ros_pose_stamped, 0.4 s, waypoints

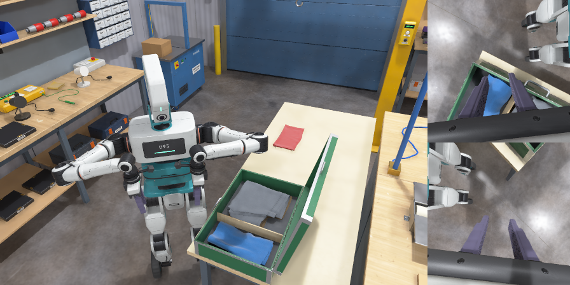R 366 -122 272, 0 9 -100, 100 0 0, 43. L 366 124 273, 0 -9 -100, -100 0 0, 43. Base. Camera 1432 81 1319, -82 10 -57, 15 99 -4
right_pose: {position: {x: 0.3663, y: -0.1223, z: 0.2720}, orientation: {x: -0.707, y: -0.706, z: -0.032, w: 0.032}}
right_gripper: {position: 0.0430}
left_pose: {position: {x: 0.3660, y: 0.1235, z: 0.2729}, orientation: {x: 0.706, y: -0.707, z: 0.032, w: 0.032}}
left_gripper: {position: 0.0430}
base: {forward: 0.0000, left: 0.0000, turn_left: 0.000}

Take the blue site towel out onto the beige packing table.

right_pose: {position: {x: 0.3660, y: -0.1225, z: 0.2721}, orientation: {x: -0.707, y: -0.706, z: -0.032, w: 0.031}}
left_pose: {position: {x: 0.3660, y: 0.1235, z: 0.2728}, orientation: {x: 0.706, y: -0.707, z: 0.031, w: 0.032}}
base: {forward: 0.0439, left: 0.0048, turn_left: 0.208}
